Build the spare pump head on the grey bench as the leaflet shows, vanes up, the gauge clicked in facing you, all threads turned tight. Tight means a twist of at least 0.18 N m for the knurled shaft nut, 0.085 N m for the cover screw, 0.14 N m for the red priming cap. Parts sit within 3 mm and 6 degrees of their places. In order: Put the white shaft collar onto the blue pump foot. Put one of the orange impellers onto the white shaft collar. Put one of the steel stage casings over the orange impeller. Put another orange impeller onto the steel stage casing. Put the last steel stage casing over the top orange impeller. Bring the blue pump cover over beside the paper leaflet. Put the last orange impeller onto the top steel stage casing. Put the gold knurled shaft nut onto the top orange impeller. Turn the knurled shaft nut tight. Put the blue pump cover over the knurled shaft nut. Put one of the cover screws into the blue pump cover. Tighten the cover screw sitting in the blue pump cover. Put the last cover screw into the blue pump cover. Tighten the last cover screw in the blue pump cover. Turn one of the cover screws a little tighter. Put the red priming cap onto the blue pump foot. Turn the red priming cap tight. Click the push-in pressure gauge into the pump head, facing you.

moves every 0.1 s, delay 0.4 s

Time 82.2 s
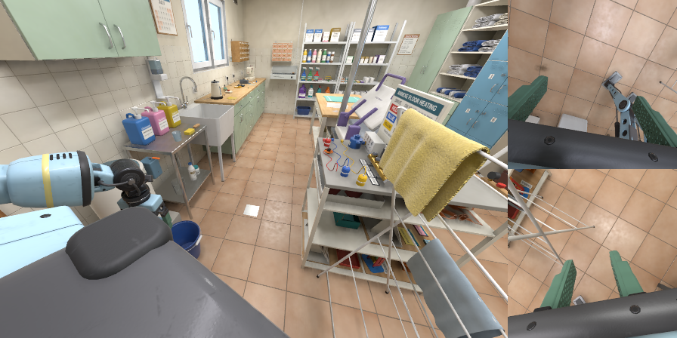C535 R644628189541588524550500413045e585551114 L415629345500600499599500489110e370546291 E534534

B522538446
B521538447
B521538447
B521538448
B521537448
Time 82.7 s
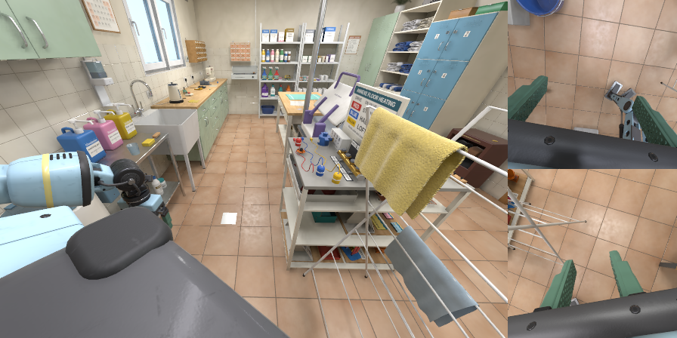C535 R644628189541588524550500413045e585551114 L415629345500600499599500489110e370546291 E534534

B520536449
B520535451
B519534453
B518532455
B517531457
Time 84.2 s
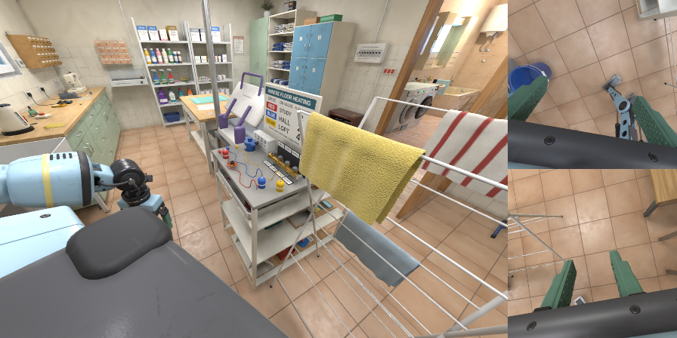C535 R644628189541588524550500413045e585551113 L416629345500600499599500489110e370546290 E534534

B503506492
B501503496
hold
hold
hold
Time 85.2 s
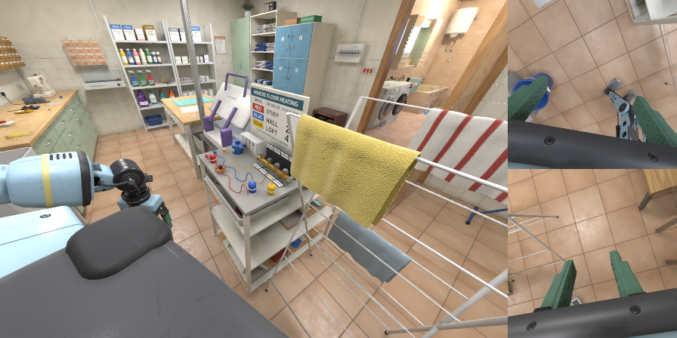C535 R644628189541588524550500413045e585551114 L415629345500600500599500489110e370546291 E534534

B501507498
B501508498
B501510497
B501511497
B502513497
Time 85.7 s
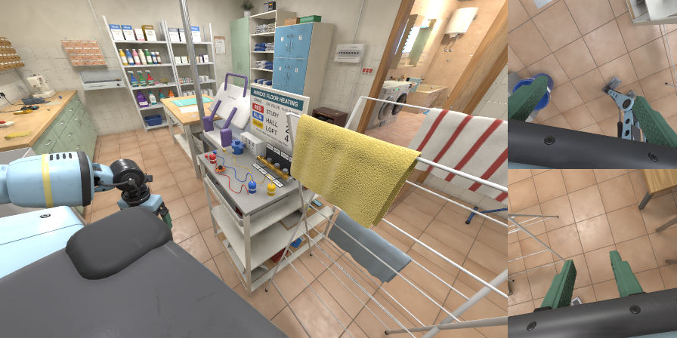C535 R644628190541588524550500413045e584551114 L415629345499600500599500489110e369546291 E534534

B502515496
B502517495
B502518495
B502520495
B502522494
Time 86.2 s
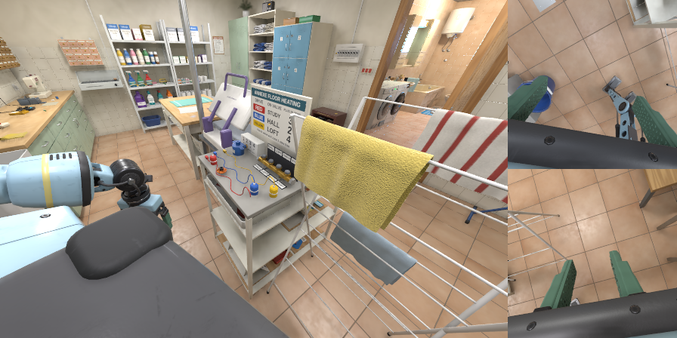C535 R644628189541588524550500413045e584551114 L415629345500600500599500489110e369546291 E534534

B503523493
B503525493
B503526493
B503527493
B504529492
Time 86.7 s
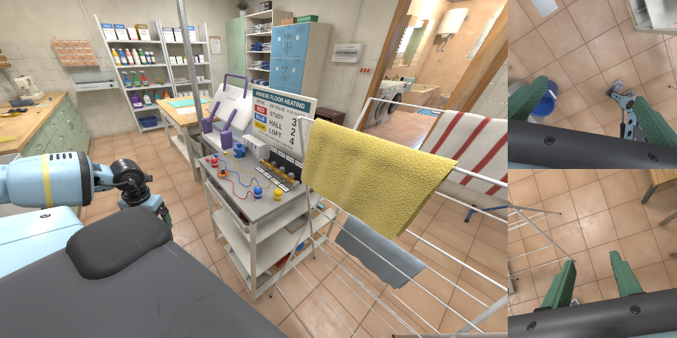C535 R644628189541588524550500413045e583551115 L415629345500600500599500489110e369546292 E534534

B504530492
B504531491
B503533491
B503534491
B504534491
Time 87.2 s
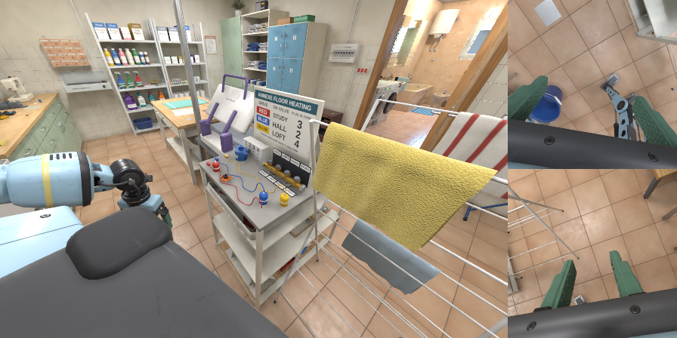C535 R644628189541588524550500413045e585551114 L415629345500600500599500489110e369546291 E534534

B505535490
B505536490
B504537490
B504538490
B505539489
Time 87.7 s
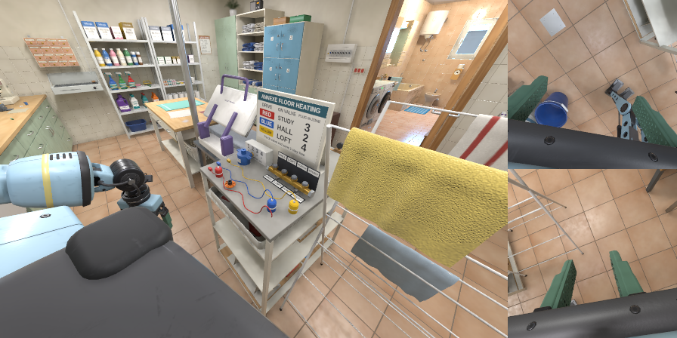C535 R644628189541588524550500413045e585551114 L415629345500600500599500489110e370546291 E535534

B505539489
B505539489
B505540489
B504540489
B504540489
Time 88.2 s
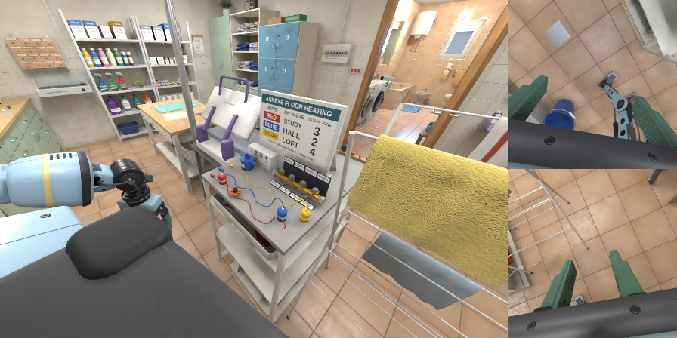C535 R644628189541588524550500413045e583551115 L415629345500600500599500489110e368546293 E534534

B505540489
B505540489
B505541489
B505541489
B505540489
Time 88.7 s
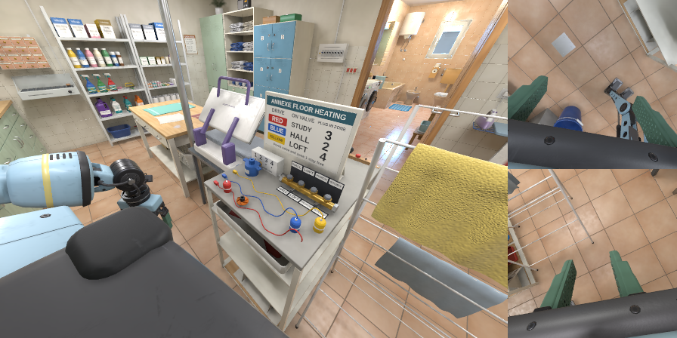C535 R644628189541588524550500413045e583551115 L415629345500600500599500489110e368546293 E534534

B505539489
B505539489
B504539489
B504539489
B505538490
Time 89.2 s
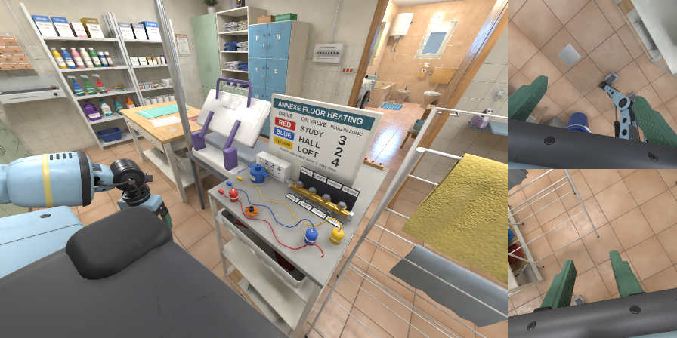C535 R644628189541588524550500413045e583551115 L416629345500600499599500489110e369546293 E535534

B505537490
B504536490
B504536490
B504535491
B504534491
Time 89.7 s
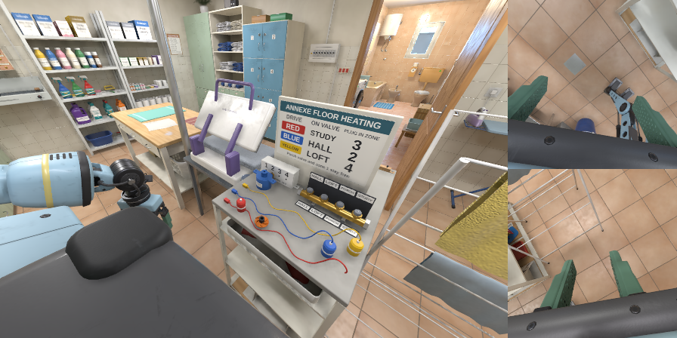C535 R644628189541588524550500413045e585551114 L415629345500600499599500489110e370546291 E535534

B504532491
B504531491
B503530492
B503529492
B503528492
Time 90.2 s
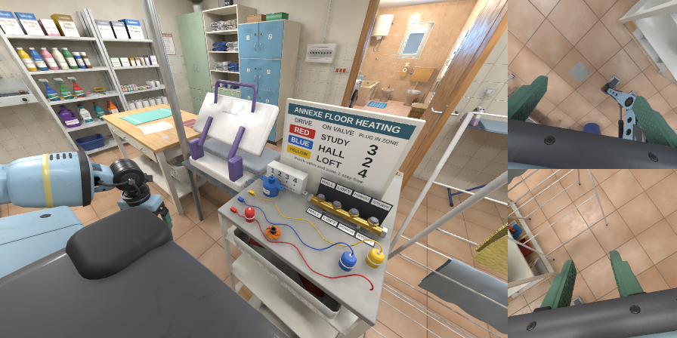C535 R644628189541588524550500413045e583551114 L415629345500600499599500489110e369546292 E534534

B503526493
B503525494
B503523494
B503522494
B502520494
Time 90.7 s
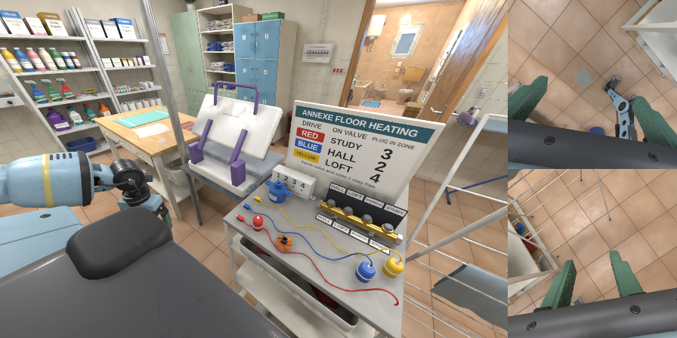C535 R644628189541588524550500413045e583551114 L415629345500600499599500489110e369546292 E534534

B502519495
B502517495
B502515496
B501513496
B501512497
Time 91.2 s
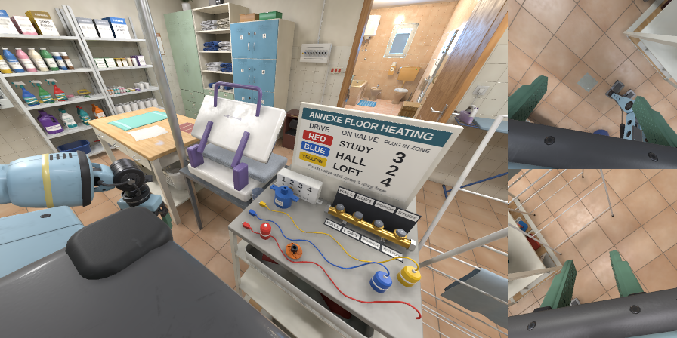C535 R644628189541588524550500413045e585551114 L415629345500600499599500489110e370546291 E534534

B501510497
B501508498
B501506498
B501504499
B500503499
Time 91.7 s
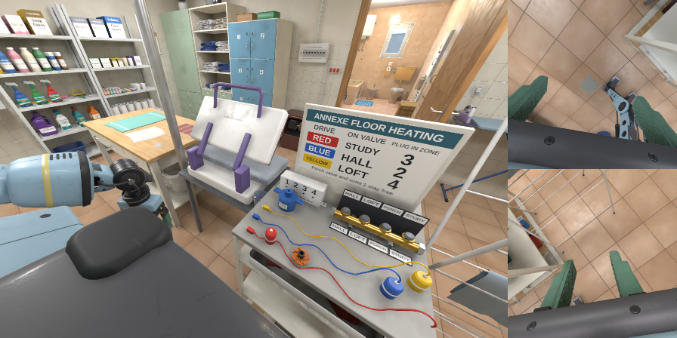C535 R644628189541588524550500413045e584551114 L415629345500600500599500489110e369546291 E534534

hold
hold
hold
hold
E495501
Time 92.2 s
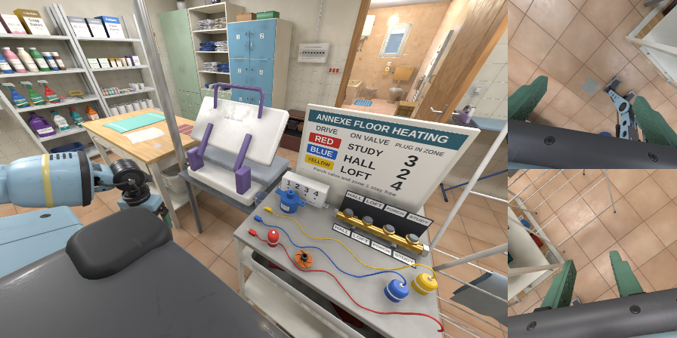C535 R644628189541588524550500413045e585551114 L415629345500600499599500489110e370546291 E534534

E476503
E446507
E413511
E388515
E379516
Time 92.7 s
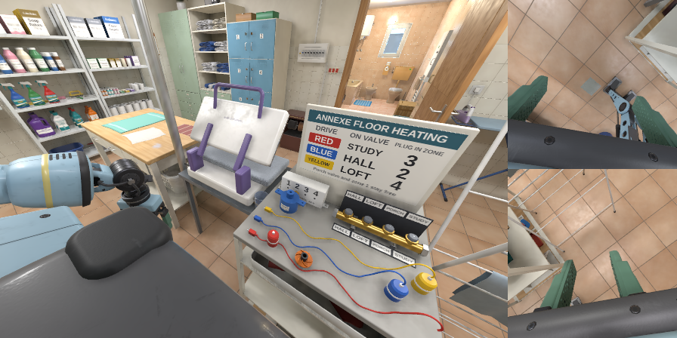C535 R644628191541588524551500414045e586551115 L414629344500600500599500490110e369546289 E534535

E388515
E415511
hold
hold
hold
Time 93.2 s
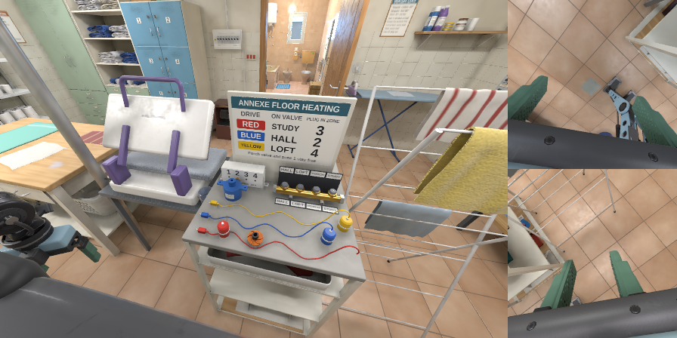C539 R642626274521588542589500455045e634549179 L365627280500600499589500545110e357544209 E501539

hold
hold
hold
hold
L501495502
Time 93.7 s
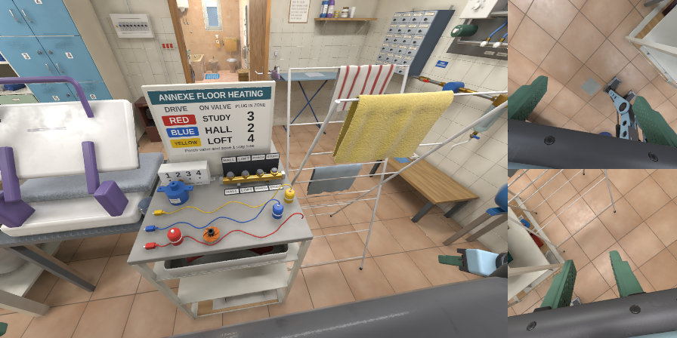C541 R632626298514588545596500470045e640549202 L359627256500600499580500559110e362544185 E492540

L504491506
L510488517
L517487530500500500460
L524489543500500500460
L529492552500500500460
L531494556500500500469
L532495557
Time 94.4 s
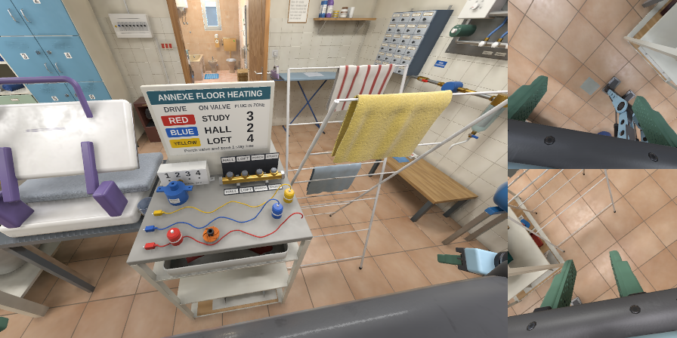C541 R632626298514588545596500470045e640549202 L363622263500600500580500560102e360545190 E492540

L532495556
L532494556
L532494556e509513562
L532495556
L532495556501500500500
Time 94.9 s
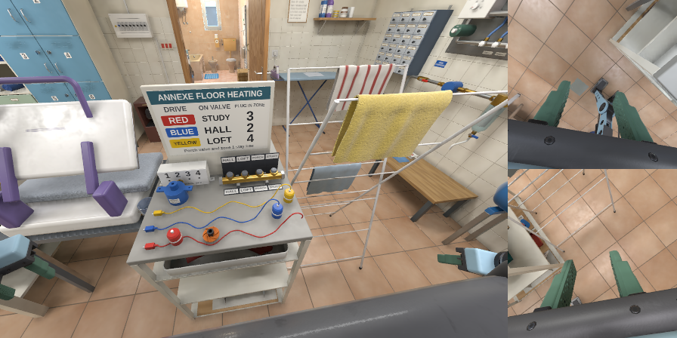C541 R632626298514588545596500470045e640549202 L380618293500600499580501560056e355557221 E492540

L532495556
L531494556
L532495556
L532495556
L531495556
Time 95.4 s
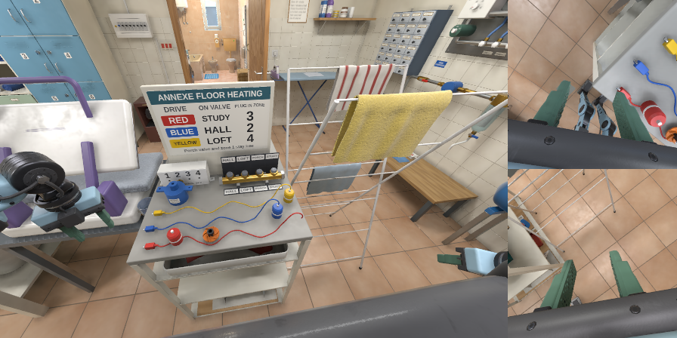C541 R632626298514588545596500470045e640549202 L397615324500600499580500560056e365563255 E492540

L529499553
L526504547
L521510538
L515514529
L509514519
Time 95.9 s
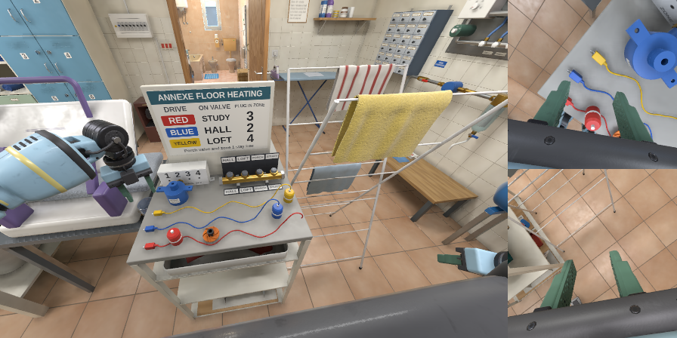C541 R632626298514588545596500470045e640549202 L415613354500600499580500560056e388563283 E492540

L504511511
L501506504
hold
hold
hold
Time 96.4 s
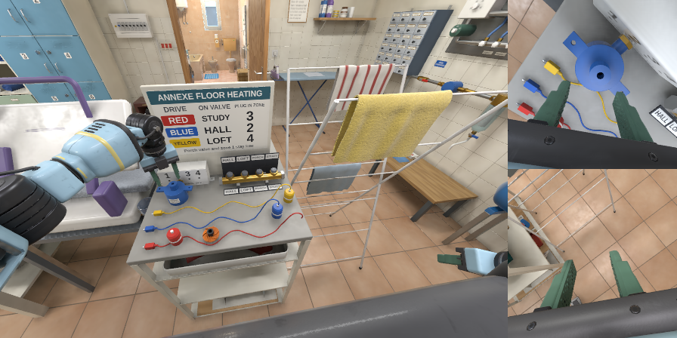C541 R632626298514588545596500470045e640549202 L423618368500600499580500559056e406564293 E492540

L498506503500500500492
L497512506
L497518506
L497521505501500501500
L499519502
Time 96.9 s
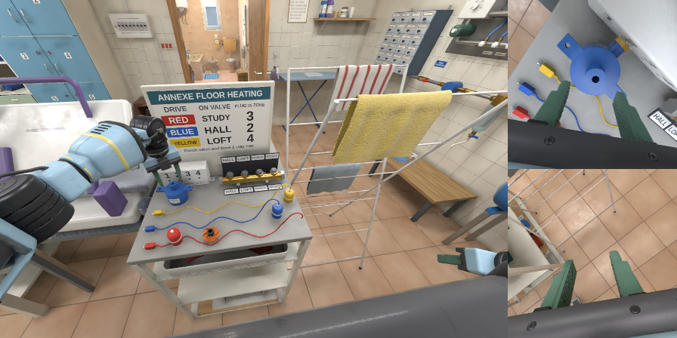C541 R632626298514588545596500470045e640549202 L423619369500600500580500559056e407564294 E492540

L500514500
L500507500
hold
hold
L500500500500500500460
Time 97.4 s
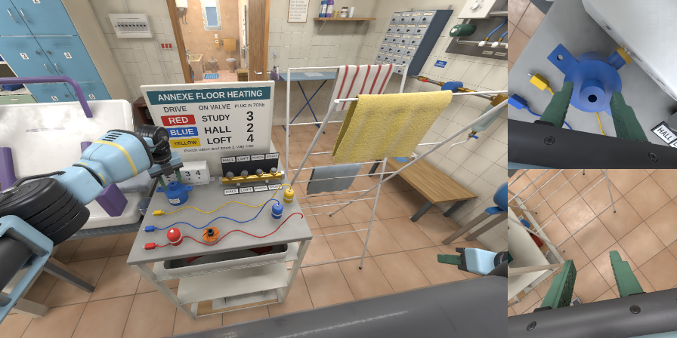C541 R632626298514588545596500470045e640549202 L421629371499600500580500560048e411568295 E492540

L500500500500500500460
L500500500500500500460
L500500500500500500469
hold
hold
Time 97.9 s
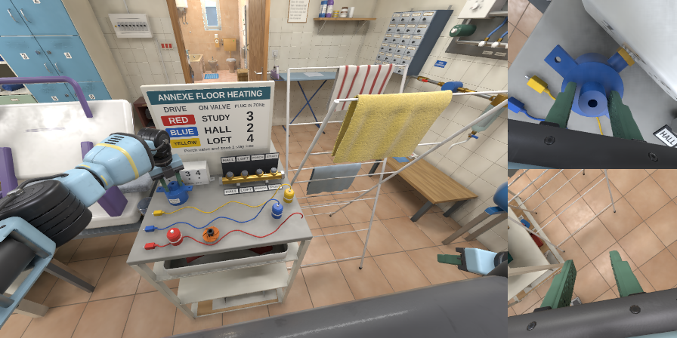C541 R632626298514588545596500470045e640549202 L421630371499600501580500559031e411568295 E492540

R493498504 L500495500
R484497510500499500500 L500488500
R470494518500497500500 L500476501
R459492525500496500500 L499467500
R451490530500495500500 L497464495
R446490532500495500500 L493466488
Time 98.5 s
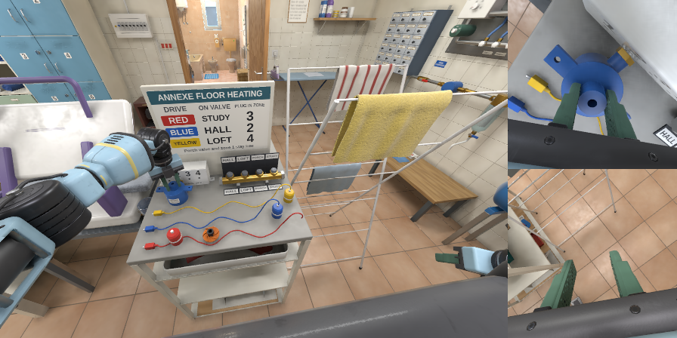C541 R629625300513588546596500471045e641549205 L421628371499600500580500559031e410567294 E492540

R445489532500495500500 L486475475
R446489532500495500500 L480484463
R445489531500495500500 L474493453
R444490530500495500500 L470497446
R442492523499495500500 L469499443499500499500
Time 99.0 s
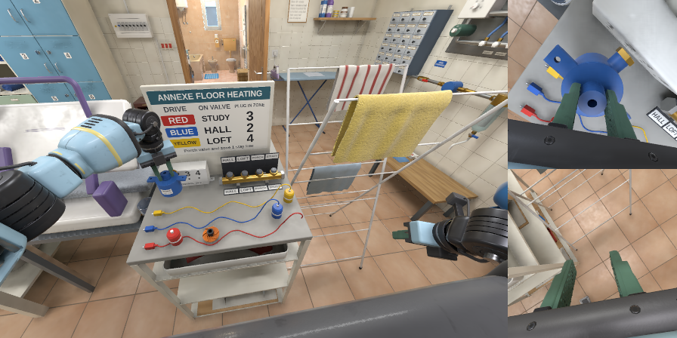C541 R599619318509588547598500480045e647554233 L417611363499600501580500559031e399560290 E492540

R439494515500495500500e471499568 L469499442
R438497507500495500500e465498564 L469499443
R436499501500495500500e459499561 L469500443
R434501497500495500500e452502558 L469501443
R434500496500495500500e446503554 L469500443
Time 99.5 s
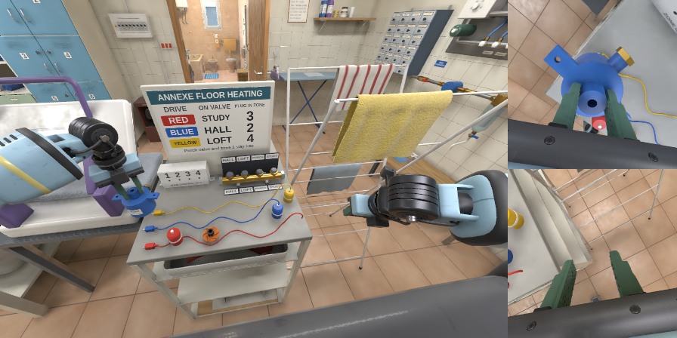C541 R570615330505588547599500489045e638555273 L403610337500600501581500559031e372562266 E492540

R434500496500495500500e442503547 L469503443
R434500497500495500500e438503540 L469506443
R434499497500495500500e437503533 L469507444
R434501496500495500500e436504527 L469510444
R434500496500495500500e436504520 L469510444
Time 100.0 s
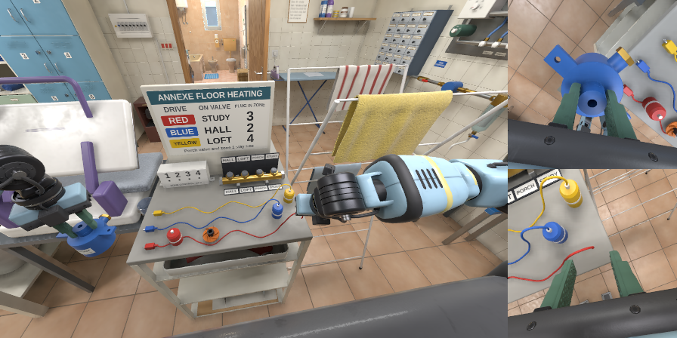C541 R534615329501588547600500498045e611556304 L386611305500600500581500559031e357559234 E492540

R434499497500494501500e437503513 L470509445
R435501497500494501500e439503508 L472512448
R438502497500495500500e441504503 L474514452
R444507498500496500500e448506498 L479516460
R453514500500497501500e457509495 L484516470
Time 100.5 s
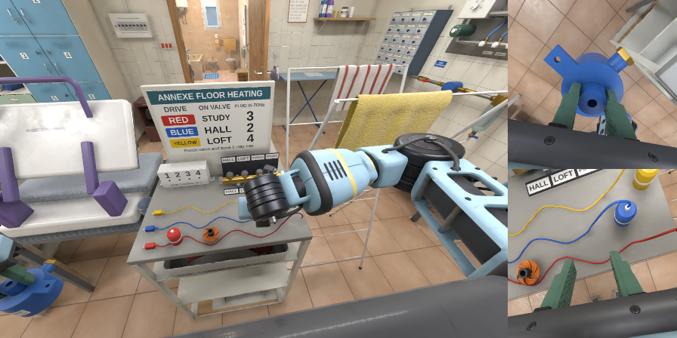C541 R497615328497588547600500507045e575558318 L369616275500600500580500559031e357549200 E492540

R466522502 L490513481
R477525503 L494509489
R487521503 L497504495
R493514503501499500500
R497507501
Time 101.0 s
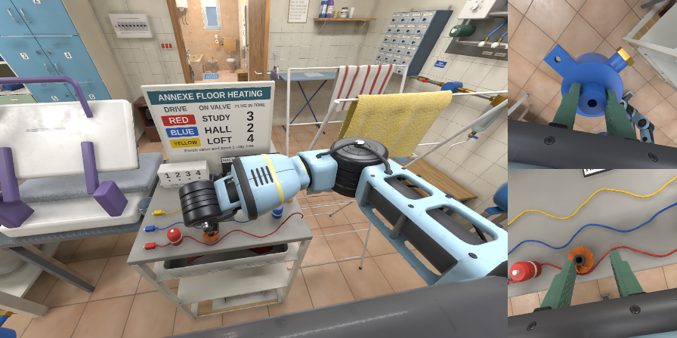C541 R468622327494589546599500513045e549562317 L358626255500600500580500559031e363543184 E492540

hold
hold
hold
hold
R500502501500505500494
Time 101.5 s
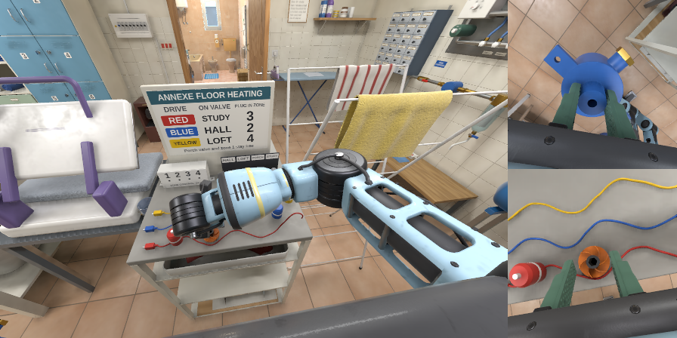C541 R465627327494588547599500514045e544566315 L357626255500600500580500560031e363543184 E492540

R500504502500512500500
R499506502500520501500
R499509502500526501500
R500511502500527500500
R500512502500523500500
R500515501500515500500
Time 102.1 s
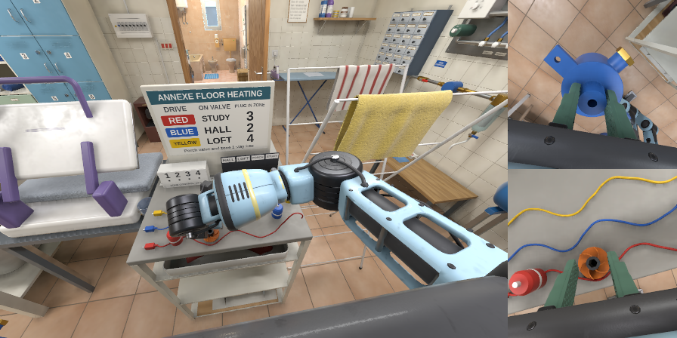C541 R465629328501588547600500497039e540568314 L357626255500600500580500560031e363543184 E492540

R500517500500507500500
R500514500
R500510500500500500462
hold
R500502500
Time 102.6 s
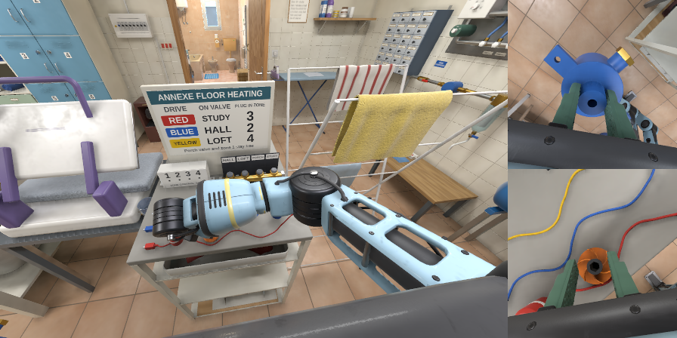C541 R464637329517589543593500462039e532574309 L357626255500600500580500560031e363543184 E492540

hold
hold
hold
R501495500
R501489500
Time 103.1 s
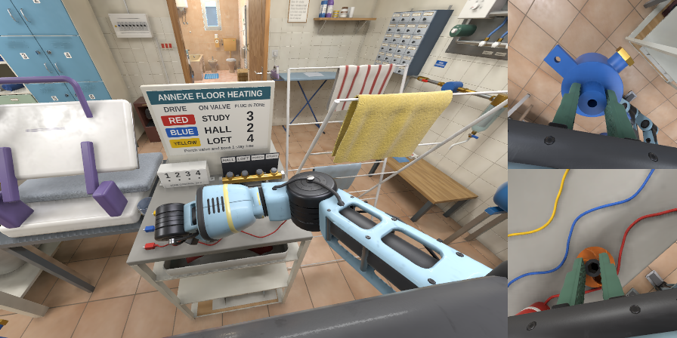C541 R464639329517588543593500462019e531576309 L357626255500600500580500560031e363543184 E492540

R503479500
R508472499
R521469498
R534471497e533480515
R548474495e543472516
R558478494e551466515
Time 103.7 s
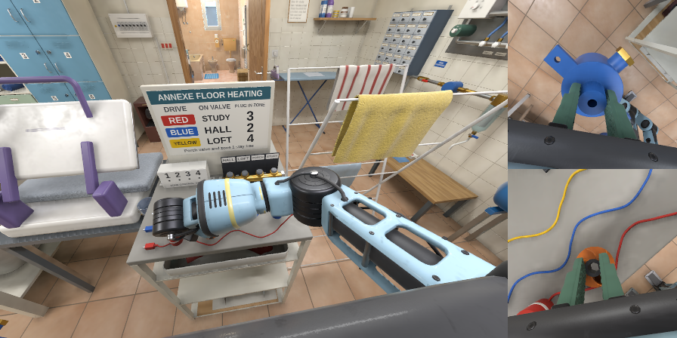C541 R466631328517588543593500462019e534571311 L357627255500600500580500560031e363543184 E492540

R562479494e556466510
R563481494e558476505
R564484496e562484499
R565490499e565490493
R564493504500499500500e567491486
